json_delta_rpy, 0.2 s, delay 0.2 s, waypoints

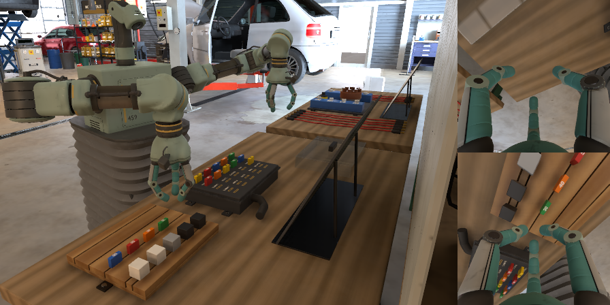R 525 -198 958, 0 1 -100, -97 -24 0, 24, tips 0 -20 147, 17 10 146, -17 10 147. L 360 441 1041, 0 0 -100, 24 -97 0, 71, tips 0 43 146, 37 -22 146, -37 -22 146. Base. Camera 1135 -645 1334, -65 68 -34, 72 69 -1

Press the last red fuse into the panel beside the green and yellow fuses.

{"right": {"position": {"x": 21.3, "y": -114.3, "z": -6.9}, "rotation": {"roll": -0.3, "pitch": 0.1, "yaw": -0.1}, "grip": 0.16, "index": {"index_x": -0.2, "index_y": 0.1, "index_z": -0.5}, "middle": {"middle_x": 0.5, "middle_y": 0.0, "middle_z": -0.8}}, "left": {"position": {"x": 0.2, "y": -0.1, "z": -0.1}, "rotation": {"roll": 0.3, "pitch": 0.0, "yaw": -0.7}, "index": {"index_x": 0.3, "index_y": -0.2, "index_z": 0.0}, "middle": {"middle_x": -0.3, "middle_y": -0.2, "middle_z": 0.0}}, "base": {"forward": -0.1, "left": 0.3, "turn_left": 0.0}}
